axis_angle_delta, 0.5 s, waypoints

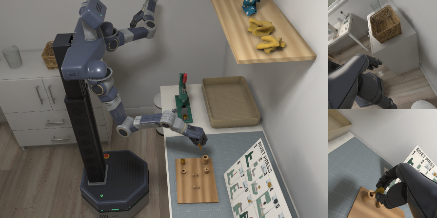R 559 -371 142, 24 -6 -97, 97 -6 24, 9, tips 15 33 124, 23 56 125, 6 58 126, -10 42 56, -22 41 51. L 254 696 287, 5 13 -99, 98 17 7, 96, tips 15 12 123, 21 -106 124, 4 -106 125, -13 -107 122, -28 -104 102. Base. Camera 360 -1492 1359, 2 76 -65, 100 -5 -3

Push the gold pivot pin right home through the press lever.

right position: -3.9 11.1 2.8; rotation: -0.18 -0.98 -0.03 15.8; gripper: 0.0; thumb: 0.1 1.9 -0.6; index: -0.2 -0.9 -0.4; middle: -0.1 -1.0 -0.5; ring: 0.0 0.1 0.0; little: 0.1 -0.1 0.0
left position: 0.0 0.0 0.0
base: 0.0 0.0 0.0
